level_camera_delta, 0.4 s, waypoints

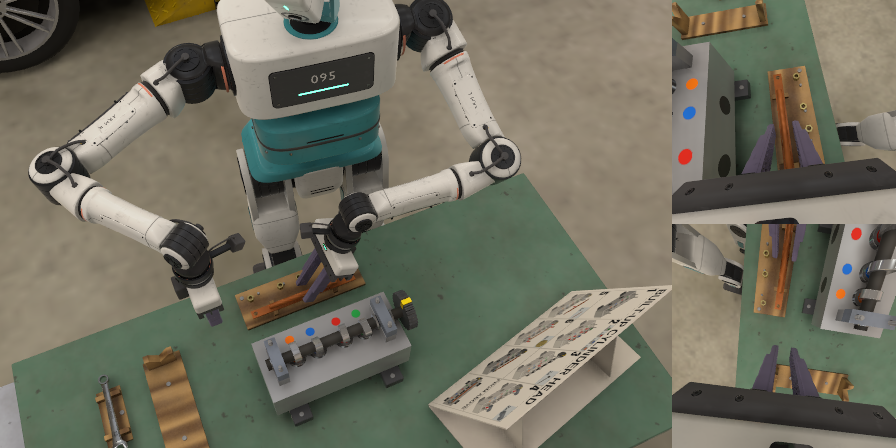R -269 1193 558, 0 100 0, 40 0 -92, 22. L -94 1299 664, -43 88 -18, -39 0 92, 33. Base. Camera 1342, -2 84 54, 100 2 0

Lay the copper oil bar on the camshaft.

R500500500 L494513498500500500500 B500500500
